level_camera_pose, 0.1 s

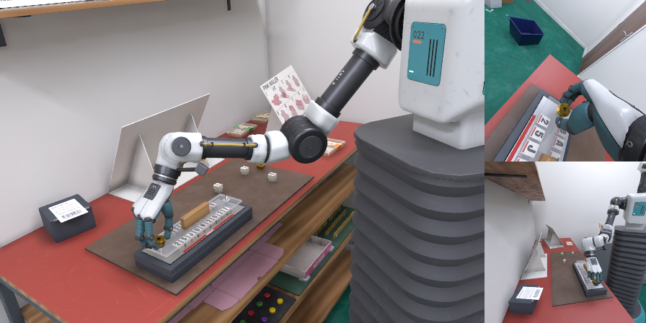R -239 548 824, 0 100 1, -59 1 -81, 30, tips 16 25 124, 24 68 125, 7 71 126, -9 42 59, -22 40 53. Base. Camera 637, -3 40 92, 100 7 0
R440637456500600501441501419030t500500500i500500500m500500500r500500500l500500500 B500500500

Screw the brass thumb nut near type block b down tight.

R440637456501600500477501403025t499503500i499499500m500497500r499498507l500499506
